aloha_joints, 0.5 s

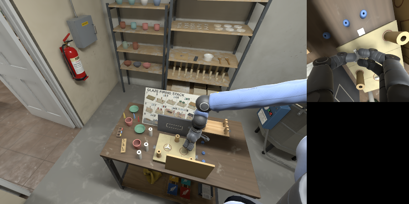R joints 78 63 -112 120 -64 -20 20, 526 -386 72, -1 0 -100, -54 84 1, 1, tips 0 -15 159, 15 9 160, -15 9 160. Torso joints 904. Base. Camera 136 -30 905, 71 -18 -68, -25 -97 0
[1.365, 1.105, -1.952, 2.089, -1.117, -0.348, 0.353, 0.01, 0.000, -0.015, 0.159, 0.015, 0.009, 0.160, -0.015, 0.009, 0.160, 0.904, 0.000, 0.000, 0.000]

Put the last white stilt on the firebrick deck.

[1.332, 1.039, -1.929, 2.128, -1.159, -0.390, 0.961, 0.00, 0.000, -0.009, 0.156, 0.015, 0.004, 0.157, -0.015, 0.005, 0.158, 0.904, 0.000, 0.000, 0.000]
